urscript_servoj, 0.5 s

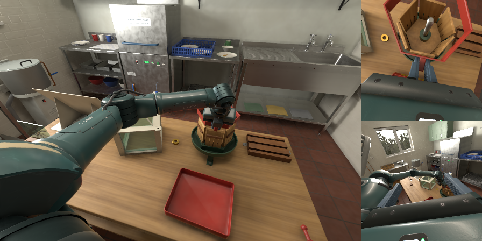R joints 47 35 24 129 -64 89 0, 310 -199 611, 27 96 -7, 96 -27 4, 110. L joints 75 28 -78 80 -126 82 66, 613 163 228, 39 11 -91, 26 -97 0, 14. Torso joints 469. Base. Head 30 38. Camera 105 43 650, 68 39 -62, 50 -87 0
servoj([0.8118, 0.6087, 0.4260, 2.2461, -1.1212, 1.5559, -0.0037]) # right
rq_move(0) # right
servoj([1.3012, 0.4919, -1.3615, 1.3969, -2.2025, 1.4330, 1.1527]) # left
rq_move(224) # left
set_torso([0.469])
set_base([0.000, 0.000, 0.0000])
set_head([0.5237, 0.6619])

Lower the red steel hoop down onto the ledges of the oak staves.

servoj([0.8111, 0.6090, 0.4281, 2.2469, -1.1199, 1.5563, -0.0034]) # right
servoj([1.2716, 0.4908, -1.4106, 1.3870, -2.2449, 1.3642, 1.1917]) # left
rq_move(254) # left
set_base([0.000, 0.000, -0.0001])
set_head([0.5222, 0.6619])
